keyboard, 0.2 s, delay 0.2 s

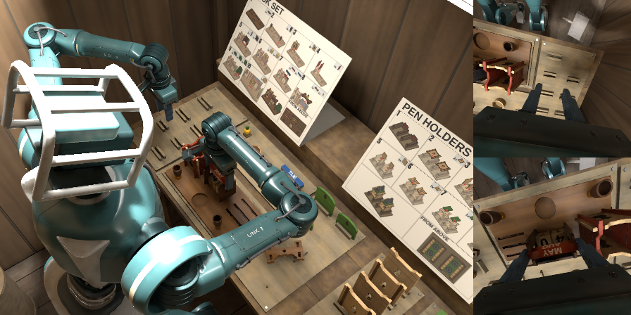R -56 1102 766, -1 100 0, -59 0 81, 89. L -217 1027 939, 0 100 0, -59 0 81, 39. Base. Camera 1191, 0 80 60, 100 1 0

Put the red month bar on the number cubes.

R> f8 w1 x10
